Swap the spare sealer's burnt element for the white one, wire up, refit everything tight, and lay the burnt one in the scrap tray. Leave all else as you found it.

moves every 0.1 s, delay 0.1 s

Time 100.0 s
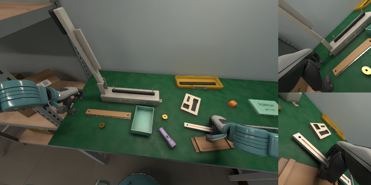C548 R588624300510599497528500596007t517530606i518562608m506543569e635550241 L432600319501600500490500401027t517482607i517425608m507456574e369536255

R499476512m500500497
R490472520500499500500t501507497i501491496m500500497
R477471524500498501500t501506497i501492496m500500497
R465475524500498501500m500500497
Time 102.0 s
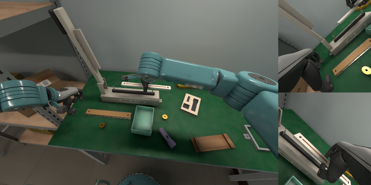C548 R505595346501600499511501599008t518531606i518562608m506545563e570553300 L432600319500600500490500401027t517482607i517425608m507456574e369536255

R472509510501499501500
R481510505
R487507503
R494504501
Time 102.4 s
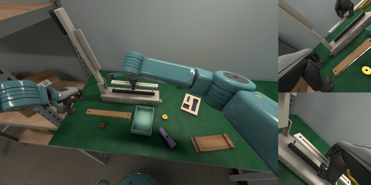C548 R493599351500600499510501599008t518531606i518562608m506545563e560554300 L432600319500600500490500401027t517482607i517425608m507456574e369537255

hold
R501500500501500500500
hold
R500500500
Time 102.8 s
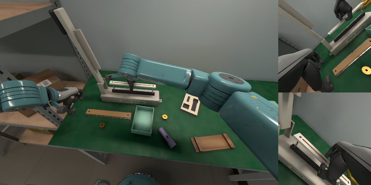C548 R493599351500600500510500599008t518531606i518562608m506545563e560555300 L432600319501600500490500401027t517482607i517425608m507456574e369537255

hold
Ri501493496
hold
hold
R500502500i502492496
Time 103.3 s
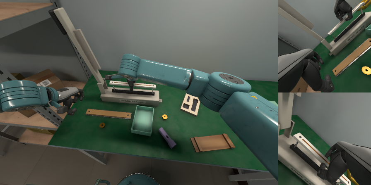C548 R493599351500600500510500599008t518531606i518562608m506545563e560555300 L432600320501600500490500401027t517482607i517425608m507456574e369537255

R500504500500500499500t500505498
R500505500500500498500
R499505499500500498500
R500505499
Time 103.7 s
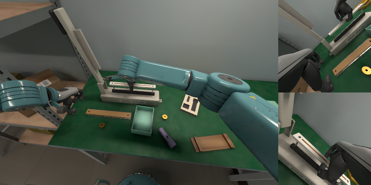C548 R493601351502600500510499599008t518530607i519562608m506545563e559555300 L432600320501600500490500401027t517482607i517425608m507456574e369537255

R500505500500500499500
R500505501
R500505500
R500505500
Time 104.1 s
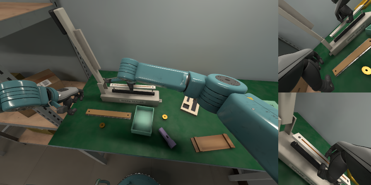C548 R493603351503600500510499599008t518531607i519562608m506545563e558556300 L432600320501600500490500401027t517482607i517425608m507456574e369537255

R500507500
R500508499t500506497i501491496
R500500500t500507497i501490496
hold
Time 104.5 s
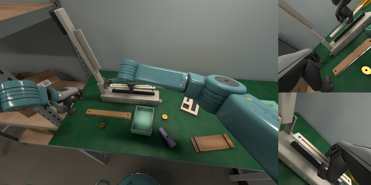C548 R493604351503600501510499599007t517531606i519562607m506545563e558557300 L432600320501600500490500401027t517482607i517425608m507456574e369537255

Rt500507497
Ri502489495
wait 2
R500499499
R500497499i501490495
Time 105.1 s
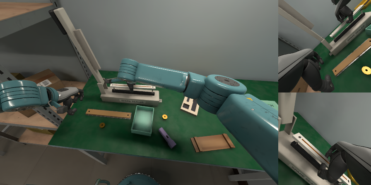C548 R493603351503600500510499599007t517531606i518562607m506545563e558556300 L432600320501600500490500401027t517482607i517425608m507456574e369537255

R500495500i501490496
R500494500t501506497i502491496
R500496500
hold
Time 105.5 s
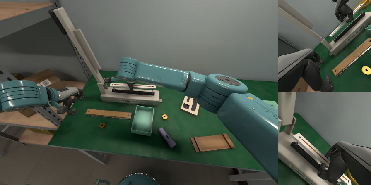C548 R493601351503600500510499599007t518531606i518562608m506545563e558556300 L432600320501600500490500401027t517482607i517425608m507456574e369537255

Rt500505498i501491496
hold
Ri501492496
hold
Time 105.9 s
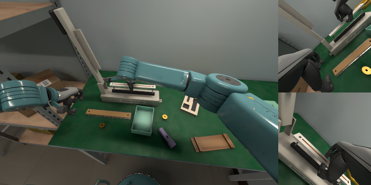C548 R493601351503600500510499599008t518530607i518562608m506545563e558556300 L432600320501600500490500401027t517482607i517425608m507456574e369537255

hold
R500500500500501500500t500505498
R500501500499502500500
R500503500499502499500
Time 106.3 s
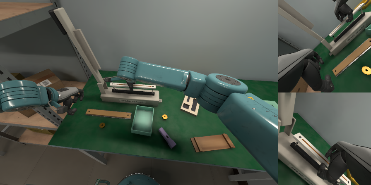C548 R493601351503600500511499599008t518530607i518562608m506545563e558556300 L432600320501600500490500401027t517482607i517425608m507456574e369537255

R500504499
R500505499
R501505500
R501505501
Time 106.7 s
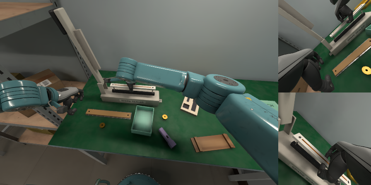C548 R493603350504600499512500599008t518530607i518562608m506545563e557557300 L432600320501600500490500401027t517482607i517425608m507456574e369537255

R500505501
R500505500
R500504499
R500503499
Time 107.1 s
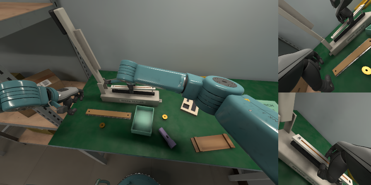C548 R493606351504600499513500599008t517530607i518562608m506545563e557558299 L432600319501600500490500401027t517482607i517425608m507456574e369537255

R500502499
R499502499
R499501500
R499501500
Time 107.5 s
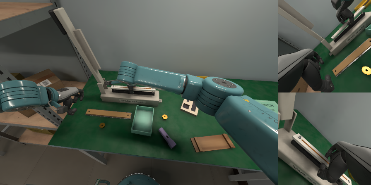C548 R493607351504600499513500599008t517530607i518562608m506545563e557558299 L432600319501600500490500401027t517482607i517425608m507456574e369537255

R501501500
R501502500
R500503500
R499505500
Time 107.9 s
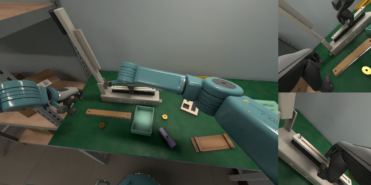C548 R493607351504600499512500599008t517530607i518562608m506545563e557559299 L432600320501600500490500401027t517482607i517425608m507456574e369537255

R500505500
R500505499
R500505499
R500506500
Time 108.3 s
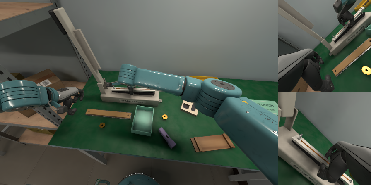C548 R493609351504600499513500599008t517530607i518562608m506545563e557560299 L432600319501600500490500401027t517482607i517425608m507456574e369537255

R500506500
R500504499
hold
hold
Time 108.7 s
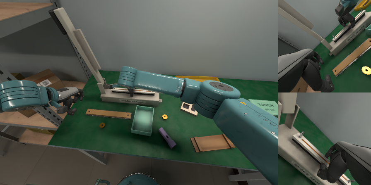C548 R493611351504600499513500599008t517530607i518562608m506545563e557561298 L432600319501600500490500401027t517482607i517425608m507456574e369537255

hold
R500500500t500503499i501496499 Lt500498499i500501499
Rt500499500i500499500 Lt500495499i500504499m500500498
Ri500501500 Lt500498500i500502500m499500500
Rt500498500i500501500 Lt500496499i500504499m500500498
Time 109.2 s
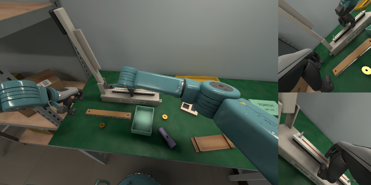C548 R493611351504600499513500599009t517529607i518563608m506545563e557561299 L432600320501600500490500401023t517479606i517427607m507456573e369537255

Rt500498500i500502500 Lt500501500i500499501m500500501
Rt500497500i500503499
Rt499492500i499509499m500499504
Rt499492500i498509499m500499507
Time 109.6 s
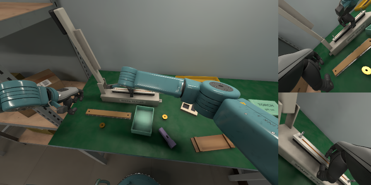C548 R493611351504600499512500599016t517525607i518567608m506544564e557561299 L432600320501600500490500401023t517479606i517427608m506456574e369537255

Rm500498507
Rt500498499m500500506
Rm500500505
hold
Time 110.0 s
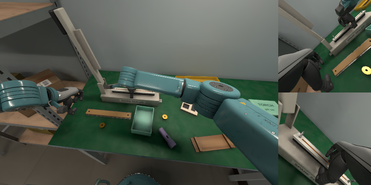C548 R493611351504600499512500599024t517520606i516574607m506543573e557561299 L432600320501600500490500401023t517480606i517426608m506456574e369537255

R500497500 L500500501
R500492500 L500500503
R500484499 L500501506
R500474496500500501500e504486504 L500502510
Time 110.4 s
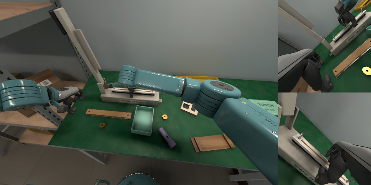C548 R493607350504600499512500599024t517520606i516574607m506543574e557559299 L432600321500600500490500401023t517480606i517426608m506456574e369536256

R497473485e505487504 L500505513
R494483466500500501500e505496501 L500510515
R491494452e503505499 L499518513
R490499447500500501500e499509498 L499525508
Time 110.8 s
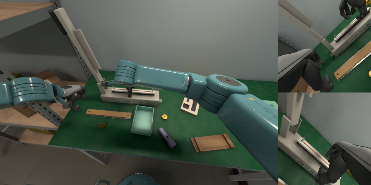C548 R490600335502600500512500599024t517520606i516574607m506543574e559557300 L432606327500600500490500401023t517480606i517426608m506456574e371536261

R491510452e496514496 L500528503
R493526462499499501500e496519493 L500525500
R495537475499499501500 L500521499
R498538489 L500518500
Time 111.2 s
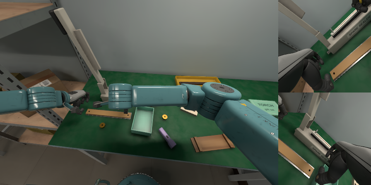C548 R488609322501600500512500599024t517520606i516574607m506543574e558565297 L432615327500600500490500401023t517480606i517426608m506456574e373539265

R499532497 L500513500
R500522500 L500508500
R500512500 L500504500
hold
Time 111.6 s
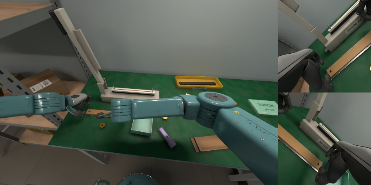C548 R488620321500600500511500599024t517520606i516574607m506543574e558570295 L432620327501600500490500401023t517480606i517426608m506456574e373541266

hold
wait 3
R501504500 L500504499
R501508500 L500508499
R501512500500500501500 L501512499
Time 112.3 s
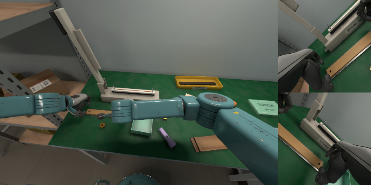C548 R488621321500600500511500599024t517520606i516574607m506543574e558571295 L432621327501600500490500401023t517480606i517426608m506456574e374541266

R500513500 L500514500
R500512500e500503499 L500513500
R500509500 L500509500
R500505500 L500505500
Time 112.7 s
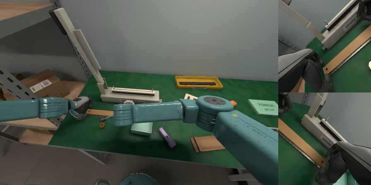C548 R488626321500600500511500599024t517520606i516574607m506543574e559572294 L432626327501600500490500401023t517480606i517426608m506456574e375543268

R500502500
hold
hold
Rt500504500i500495500 Lt500495500i500505500
hold
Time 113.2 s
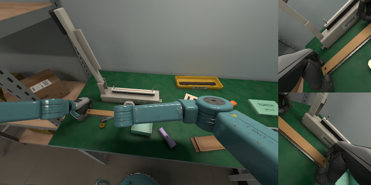C548 R488626321499600500511500599021t517521606i517572607m506543574e559572294 L432627327501600500490500401020t517478606i517429608m506456574e375543268

Li500505500
Rt500503500i500495500 Li501505500
Lt501498500i501505500
Rt500502500i500495500 Lt500501500i500501500
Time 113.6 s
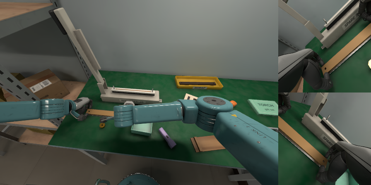C548 R488626321499600500511500599015t517525606i517566608m506543574e559573294 L432626327501600500490500401015t517475606i518434608m506456574e375543268

Rt501500500i500500501 Lt500499499i500503498m500500499
Rt500502499i500497499m500500499 Lt500495498i501506497m500500497
Rm500500498 Lt501491497i502509496
Rt500504499i501495498m500500497 Lm500500497
R500498500m500500497 L500498500t501490497i502511496m500500497
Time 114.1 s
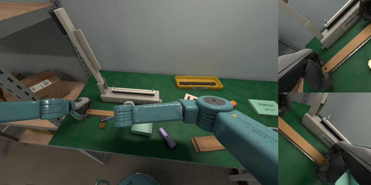C548 R488626321499600500511500599014t517525606i517566608m506543572e559572294 L432626327501600500490500401014t517474606i518434608m506456571e375543268

R500493500t500504499i501494498m500500497 L500493500m500500497
R500486500t500505498m500500497 L501485500m500500497
R500478500i501493497 L501477500m500500497
R500468500 L500469500
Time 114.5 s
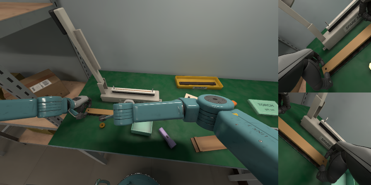C548 R488619321499600500511500599014t517526607i517566608m506543568e559570295 L432619327501600500490500401014t517474607i518434608m506456567e373541266

R500459500t501506497i502492496m500501498e499480509 L500460500m500500497e495485490
R505456499e504477509 L506456499
R516458498t500507497i501490496m500501498e514473510 L517458498
R529468497500499500500e528466510 L530469497t500490495m500499498
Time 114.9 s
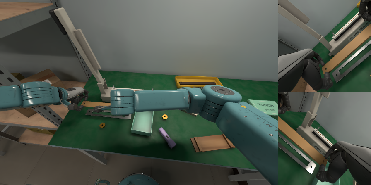C548 R493601320499600500511500599014t517526607i517566608m506544566e562561299 L437601327501600501490501401014t517474607i518434608m506456564e373535264

R540483497t500509496i501489495m500500498e540471505 L541483496
R547494498e546483498 L548493497
R549499499m500501498e549493492 L550499499
R543501510e543496489 L544500510
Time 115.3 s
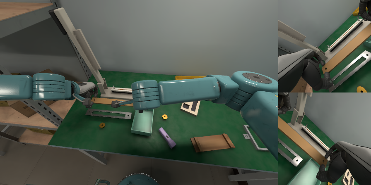C548 R509598320499600500511500599014t517526607i517566608m506545564e580553298 L454598325500600500490500401015t517474607i518434608m506455563e383531280

R532501527e532495490 L532500527
R520501540e518494494 L521500540
R511501547500500499500e505497499 L512500546
R506500546e497501501 L506500545
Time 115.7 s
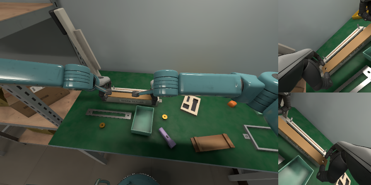C548 R519599334500600500511500599015t517526607i517566608m506545564e589551296 L464599340500600500490500400015t517474607i518434609m506455563e394530291

R504500540 L504500540
R503502529 L503501530
R501505517 L501504517
R500505507 L500505508
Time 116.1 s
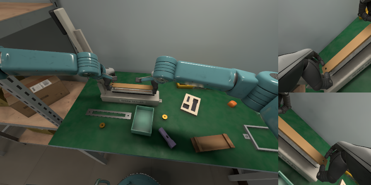C548 R521599347500600499511501599015t517526607i517566608m506545564e587552296 L465600353501600500490500401015t517474607i518434609m506455563e399531295

R500503502
hold
hold
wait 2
R500501500
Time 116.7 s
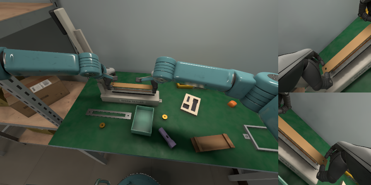C548 R521600348500600500510500599015t517526607i517566608m506545564e587552296 L465600354501600500490500401015t517474607i518434609m506455563e400531296

R500502500 L499502500
R499504500 L499504500
R500504500 L499505500
R500505501 L500505500
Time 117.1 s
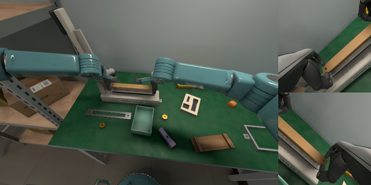C548 R521602348500600500510500599015t517526607i517566608m506545564e587553296 L465602354501600500490500401015t517474607i518434609m506455563e400532296

R500505501 L500504500
R500505500 L500504500
R500504499 L500505500
R500504500 L500505500
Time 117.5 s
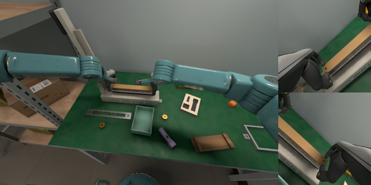C548 R521604348500600500510500599015t517526607i517566608m506545564e587554296 L465604354501600500490500401015t517474607i518434609m506455563e400533296

R500504500 L500504500
R500504500 L500503500
R500503499 L500502499
L500502499
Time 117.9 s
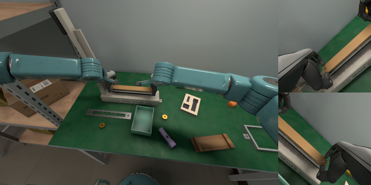C548 R521605348500600500510500599015t517526607i517566608m506545564e587555296 L465605354501600500490500401015t517474607i518434609m506455563e400534296

R499501501 L499501501
R500501501 L500501501
R501501500 L501501501
R501502500 L501502500
